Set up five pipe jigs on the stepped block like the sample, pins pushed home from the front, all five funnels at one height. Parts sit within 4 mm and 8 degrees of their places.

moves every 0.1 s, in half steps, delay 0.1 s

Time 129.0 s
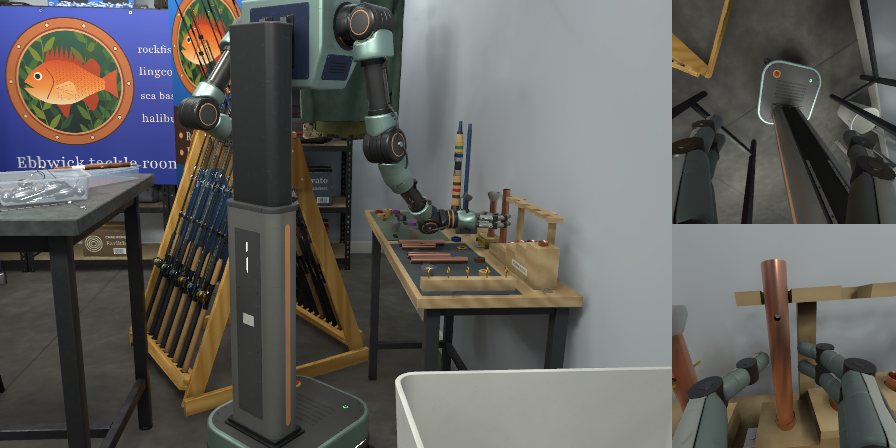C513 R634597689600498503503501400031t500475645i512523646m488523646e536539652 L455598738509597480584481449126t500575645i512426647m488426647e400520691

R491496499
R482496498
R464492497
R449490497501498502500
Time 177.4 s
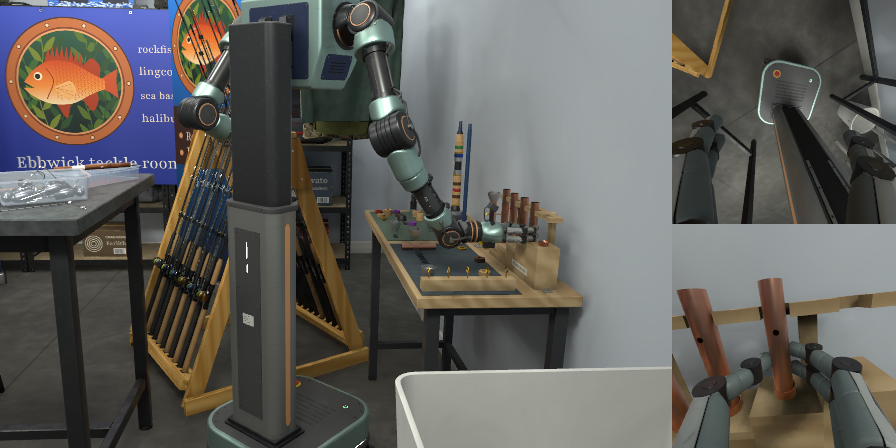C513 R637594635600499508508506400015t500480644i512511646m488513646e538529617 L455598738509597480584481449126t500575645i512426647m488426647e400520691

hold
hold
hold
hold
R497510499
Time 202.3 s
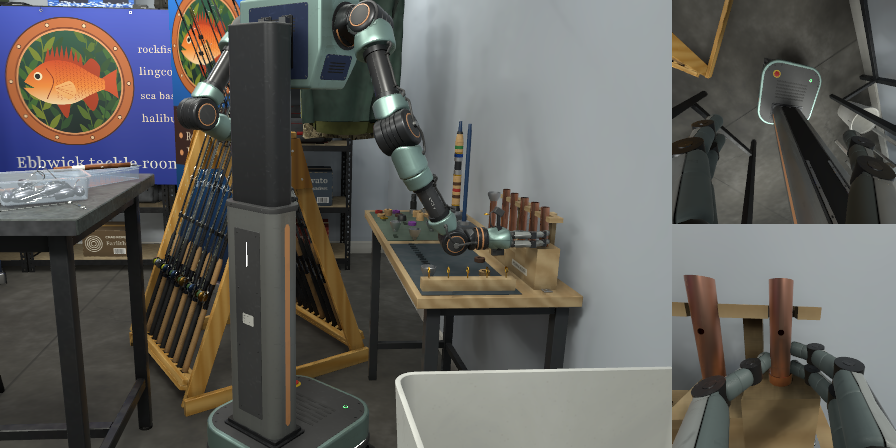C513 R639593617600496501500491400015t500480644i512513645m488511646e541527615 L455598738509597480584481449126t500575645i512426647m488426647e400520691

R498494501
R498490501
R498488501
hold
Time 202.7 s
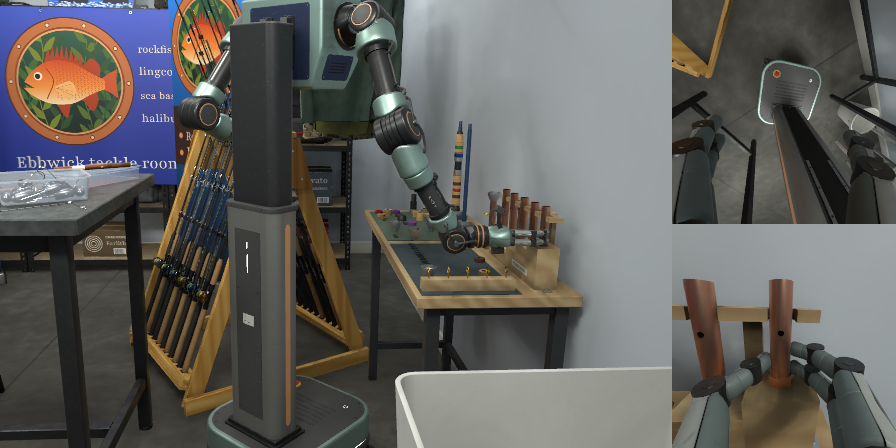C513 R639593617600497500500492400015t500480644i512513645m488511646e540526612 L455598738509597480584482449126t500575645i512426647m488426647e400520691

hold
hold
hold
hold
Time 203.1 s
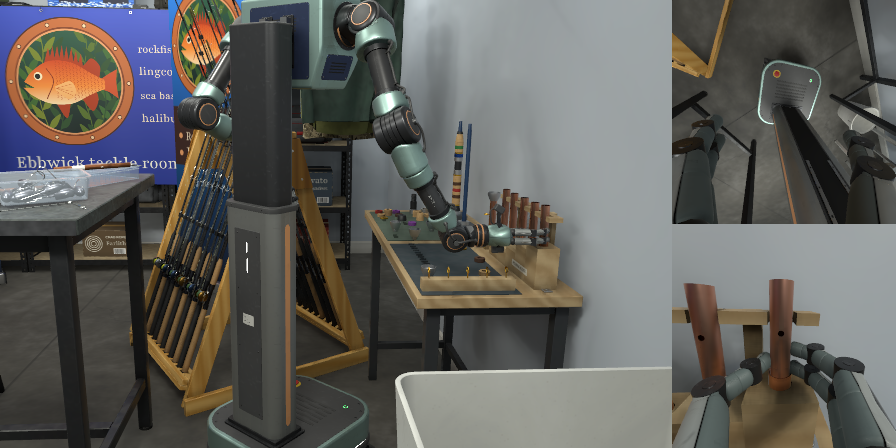C513 R638592617600497500500492400015t500479644i512513645m488511646e540525611 L455598738509597480584481449126t500575645i512426647m488426647e400520691

R498498501501500502500
R498500501501500504500
R498502501
R498504501501500502500
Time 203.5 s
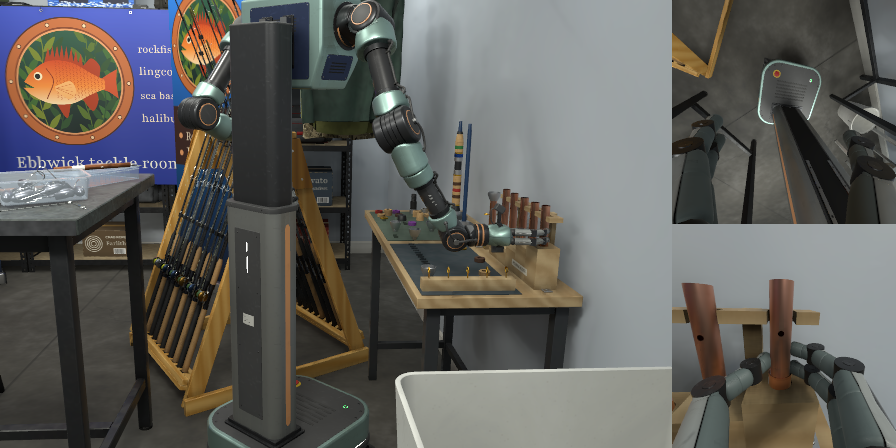C513 R639592617600499501500492400015t500479644i512513645m488511646e540525610 L455598738509597480584481449126t500575645i512426647m488426647e400520691

R499506503
R499504503501500502500
hold
hold
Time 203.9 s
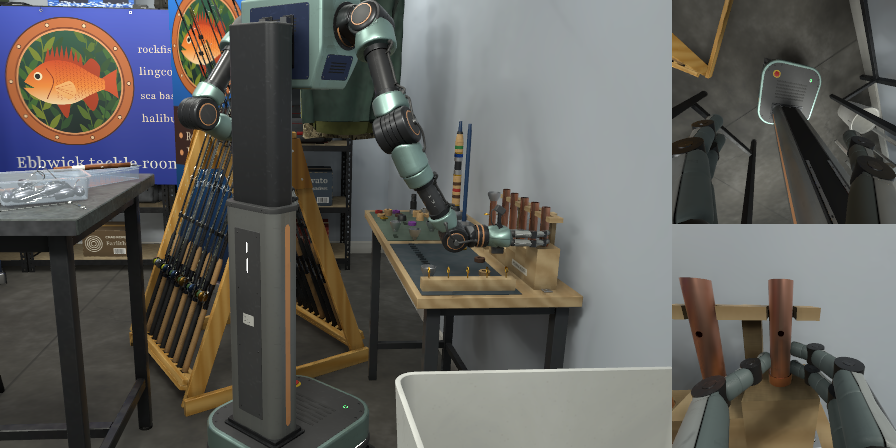C513 R639593617600500500500493400015t500480644i512513645m488511646e540525611 L455598738509597480584481449126t500575645i512426647m488426647e400520691

hold
Rt500520492i500485494m500480490
Rt500507498i500495498m500493497
R498500501t500499500i500501500m500501500
Rt500498500i500502500m500502500
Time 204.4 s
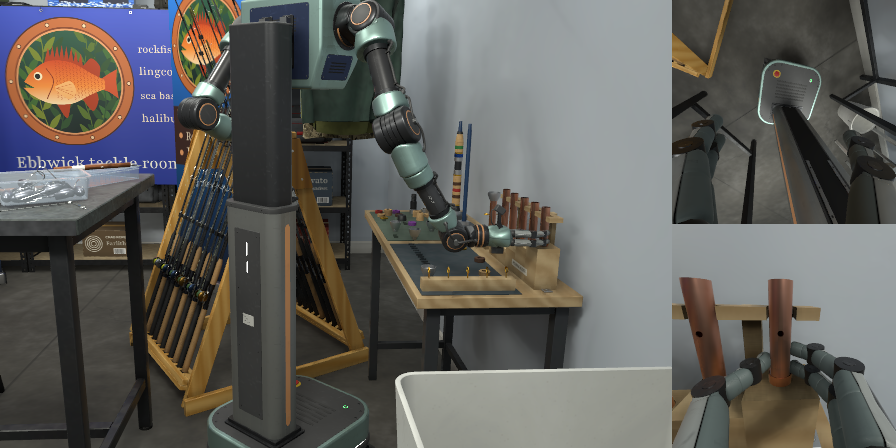C513 R638593617600500500500493400018t500478645i512514645m488512647e540525611 L455598738509597480584481449126t500575645i512426647m488426647e400520691

Rt500497500i500503500m500503500
Rt500497500i500504500m500503500
Rt500497500m500503500
Rt500499500
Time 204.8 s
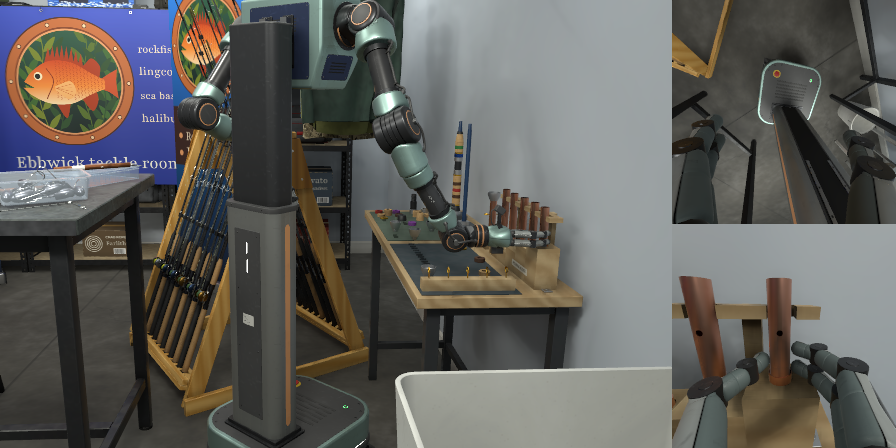C513 R638594617600500501501493400025t500475645i512517646m488515647e540525611 L455598738509597480584481449126t500575645i512426647m488426647e400520691

Rt500501500i500504500m500507500
Ri500505501m500507500
hold
Rt500500501
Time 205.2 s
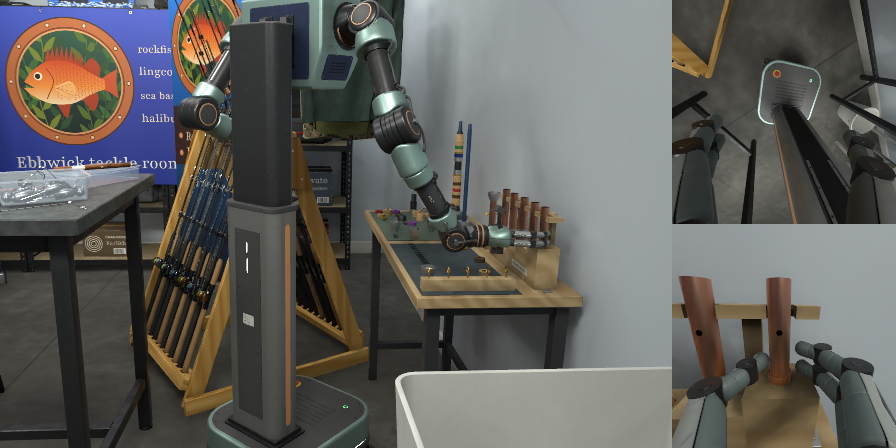C513 R638594617600500501501493400029t500475645i512521646m488521647e540525611 L455598738509597480584481449126t500575645i512426647m488426647e400520691

R498496501
R494494500i500501500m500501500
R487494499
R470492499
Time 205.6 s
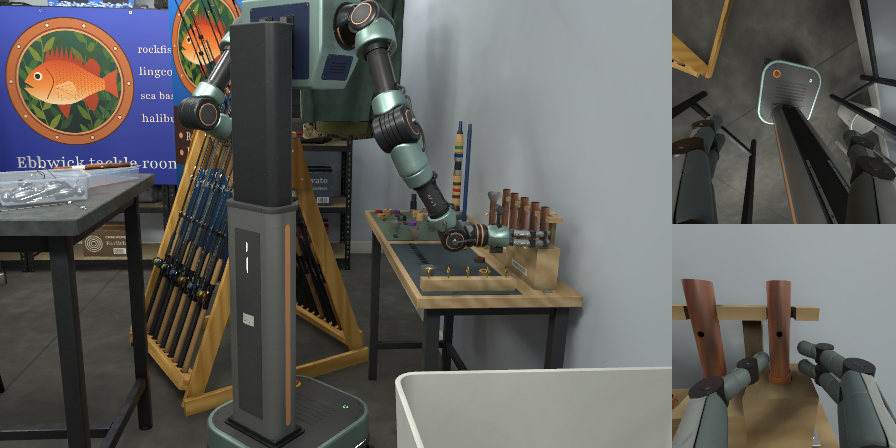C513 R637593617600500500500493400031t500475646i512523646m488523647e539525610 L455598738509597480584481449126t500575645i512426647m488426647e400520691

R453488501
R451478511
R456466524501498497500
R470454544504496499500
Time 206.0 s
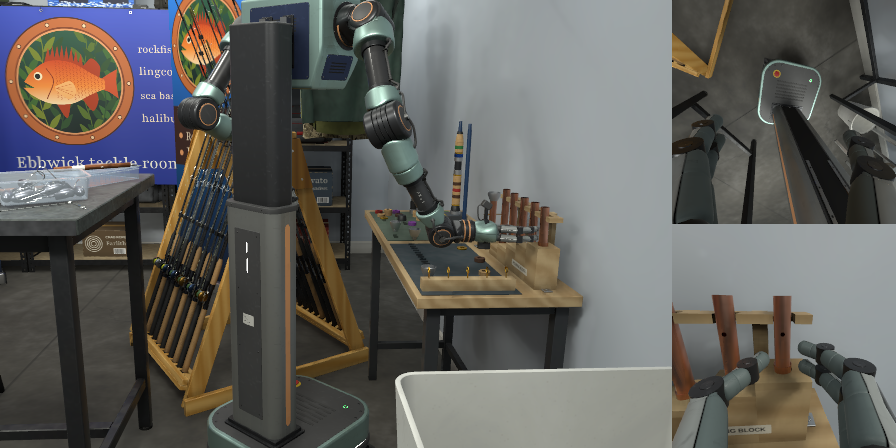C513 R628589618600500501501493400031t500475646i512523646m488523647e533522605 L455598738509597480584481449126t500575645i512426647m488426647e400520691

R485444560506496498500
R492438568506496498500
R496434571504496500500
R499436567504496500500
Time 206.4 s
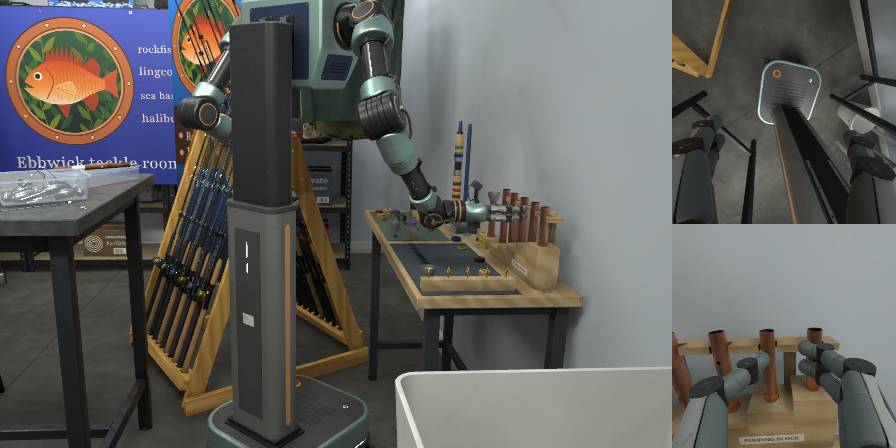C513 R625577631600499503503497400031t500475646i512523646m488523647e529516598 L455598738509597480584481449126t500575645i512426647m488426647e400520691

R507446560504496500500
R525462542
R542480524502498499500
R553492513
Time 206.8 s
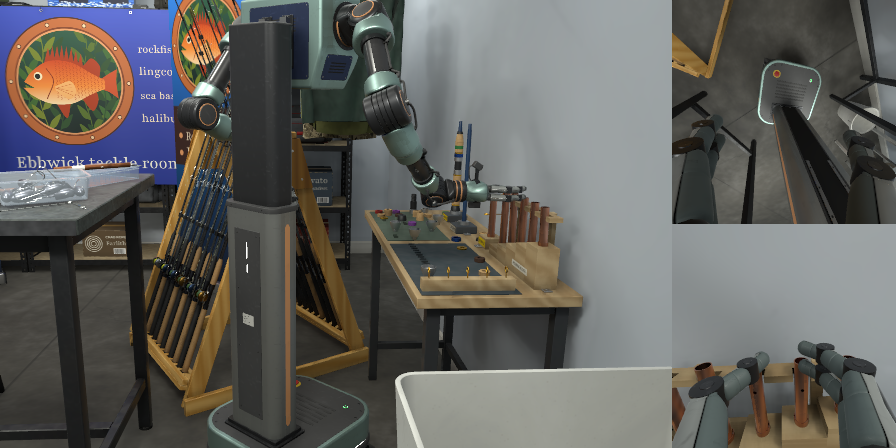C513 R630567643600500505505500400031t500475646i512523646m488523647e534513595 L455598738509597480584481449126t500575645i512426647m488426647e400520691

R552496507
R536498503
R518502502
R507506501
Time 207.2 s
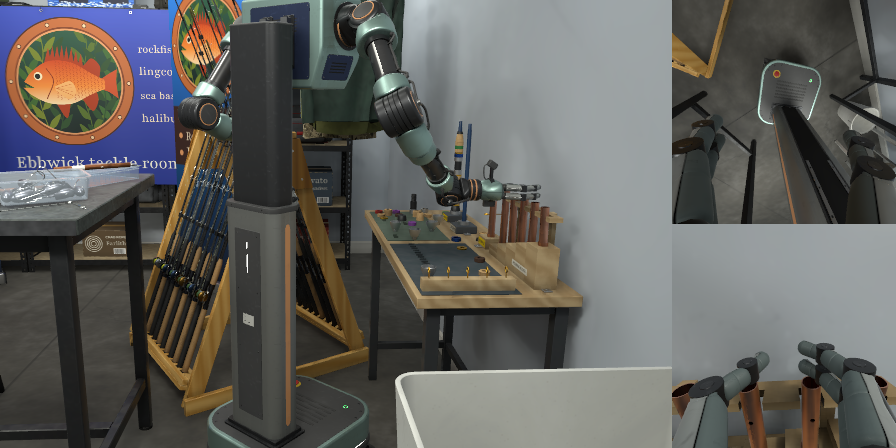C513 R638567643600500506506500400031t500475646i512523646m488523647e539514597 L455598738509597480584481449126t500575645i512426647m488426647e400520691

R504510500
R503516501
R501520502
R499522503
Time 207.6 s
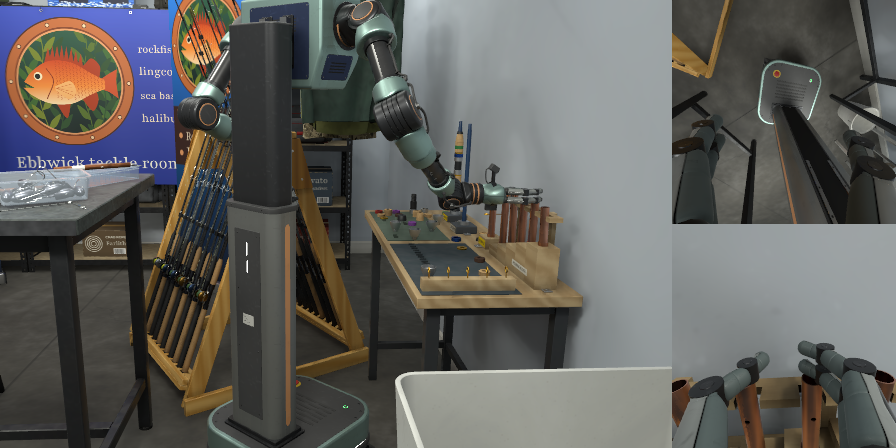C513 R639570643600499506506500400031t500475646i512523646m488524647e539516599 L455598738509597480584481449126t500575645i512426647m488426647e400520691

R497530499
R499538496
R500544496m500497499
R501548493
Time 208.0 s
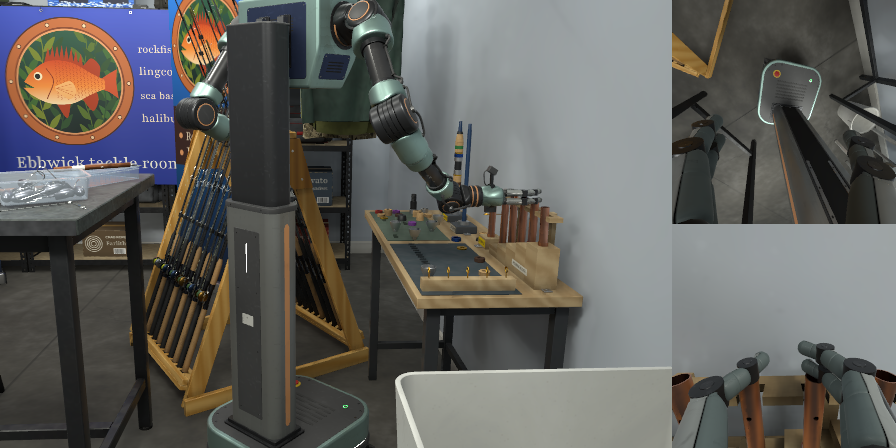C513 R639570645600497506506496400033t500475646i512523646m488527647e538519602 L454598738510597480584481449126t500575645i512426647m488426647e400520691

R503550490m500494499
Rm500495499
Rm500494499
hold
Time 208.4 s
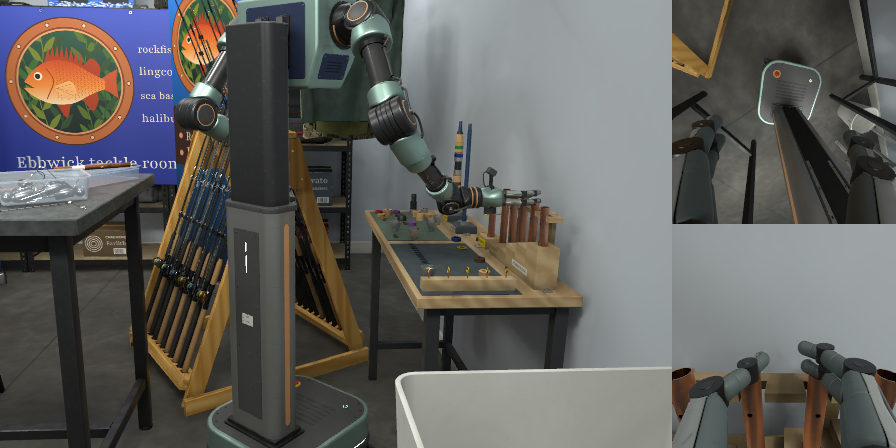C513 R639571645600497506506494400033t500475646i512523646m488526647e538520604 L454598738510597479584481449126t500575645i512426647m488426647e401520691

Rm500493499
hold
Rm500493499
hold
R500536485
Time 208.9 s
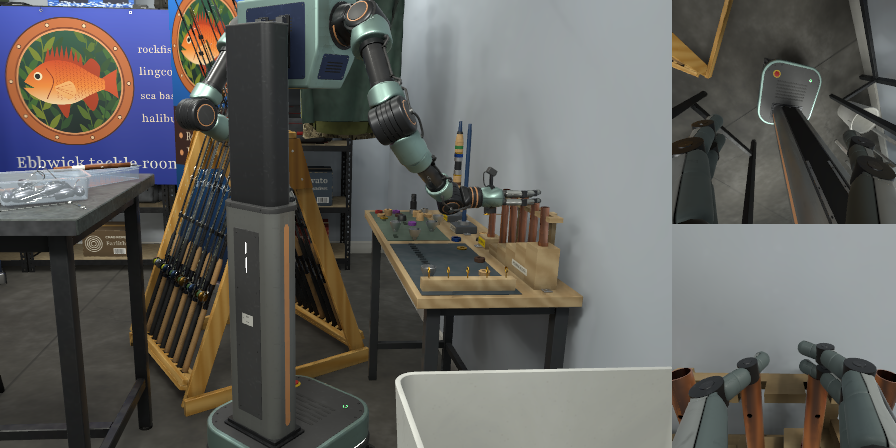C513 R639571645600497507506494400031t500475646i512523646m488524647e539520604 L454598738510597479584481449126t500575645i512426647m488426647e401520691

R500526483
R498506484
R491486488m500498499
R471476492m500501500
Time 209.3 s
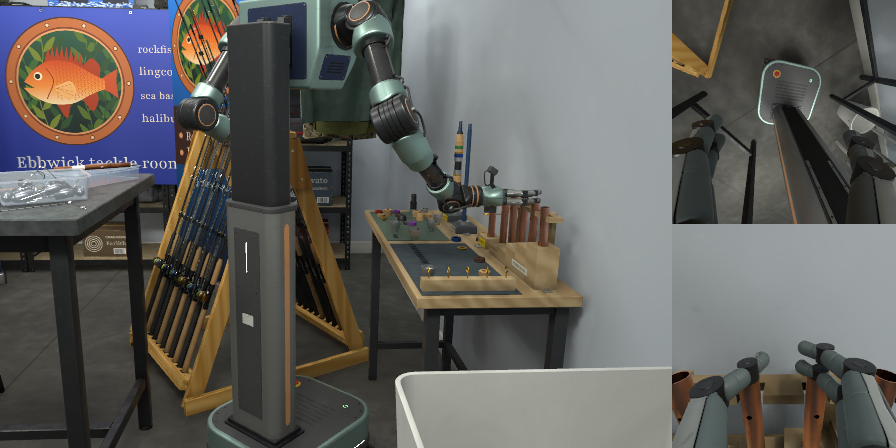C513 R639570644600500506506497400029t500475646i512523646m488519646e538516599 L455598738509597480584481449126t500575645i512426647m488426647e400521691

R451478496m500502500
R441500491m500504501
R444530484m500504501
R459560478501500497500
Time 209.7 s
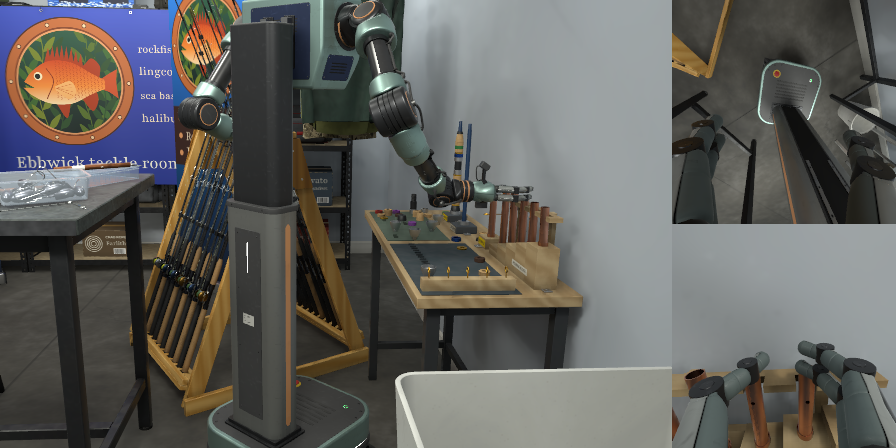C513 R631569642600500506506500400029t500475646i512523646m488520646e534514596 L455598737509597480584482449126t500575645i512426647m488426647e400520691

R473580476
R478584478
R482578481
R497556488499500503500
